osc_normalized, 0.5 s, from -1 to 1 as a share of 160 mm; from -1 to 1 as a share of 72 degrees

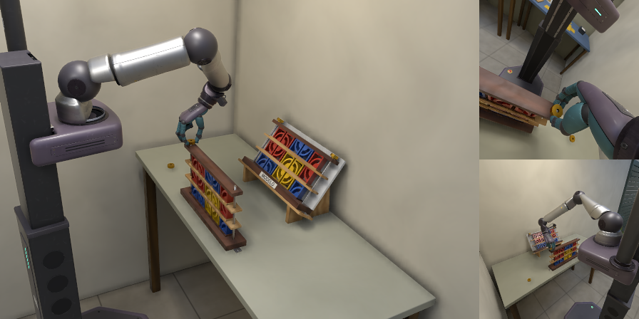R 453 71 225, 0 0 -100, -97 23 -1, 21, tips 16 29 124, 24 65 125, 7 65 125, -10 43 56, -22 42 51. Base. Camera -317 -1326 960, 51 73 -45, 83 -56 4

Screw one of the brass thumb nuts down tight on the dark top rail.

[-0.002, -0.010, -0.001, 0.003, -0.001, -0.787, 0.87, 0.000, 0.000, 0.000, 0.000, 0.000, 0.000, 0.000, 0.000, 0.000, 0.000, 0.000, 0.000, 0.000, 0.000, 0.000, 0.000, 0.000, 0.000]
